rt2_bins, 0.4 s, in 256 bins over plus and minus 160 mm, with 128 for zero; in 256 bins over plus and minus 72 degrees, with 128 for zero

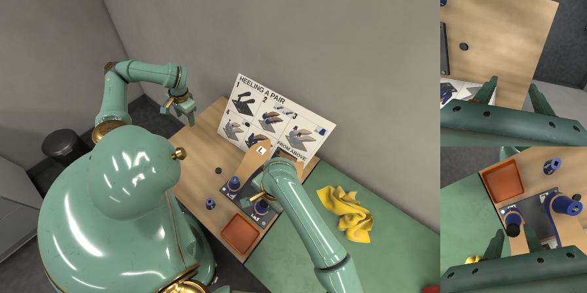R 414 -132 970, 1 0 -100, -15 99 0, 41. L 351 306 980, 1 0 -100, -27 96 0, 66. Base. Camera 200 -222 1622, 27 45 -85, 85 -53 -1

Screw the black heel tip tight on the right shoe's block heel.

0 128 128 128 128 128 183 160 128 128 128 128 128 128 101 128 128 128
